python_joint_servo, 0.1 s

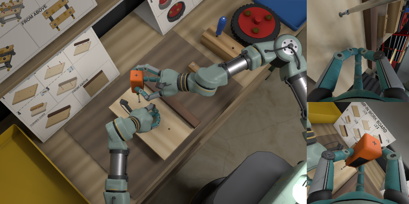R joints 104 28 -95 103 -149 50 -39, 659 20 254, 76 53 -38, 59 -81 4, 58, tips 0 -20 144, 33 32 148, -33 32 148. L joints 80 29 -72 79 -93 79 -48, 582 19 92, 0 -71 -71, 35 -66 66, 0, tips 0 8 146, 6 -4 147, -7 -3 146. Torso joints 265. Base. Camera 270 342 1345, 26 -26 -93, -71 -70 0
right.servo_j([1.811, 0.494, -1.665, 1.790, -2.604, 0.869, -0.683])
right.gripper.move(0.058)
right.move_thumb(0.000, -0.020, 0.144)
right.move_index(0.033, 0.032, 0.148)
right.move_middle(-0.033, 0.032, 0.148)
left.servo_j([1.388, 0.506, -1.262, 1.383, -1.630, 1.382, -0.833])
left.gripper.move(0.000)
left.move_thumb(0.000, 0.008, 0.146)
left.move_index(0.006, -0.004, 0.147)
left.move_middle(-0.007, -0.003, 0.146)
torso.move(0.265)
base.move(0.000, 0.000, 0.000)

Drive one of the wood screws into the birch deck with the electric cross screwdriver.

right.gripper.move(0.042)
right.move_thumb(0.000, 0.009, 0.124)
right.move_index(0.023, 0.009, 0.145)
right.move_middle(-0.023, 0.011, 0.145)
left.move_thumb(0.000, 0.005, 0.145)
left.move_index(0.001, -0.001, 0.144)
left.move_middle(-0.003, -0.001, 0.144)
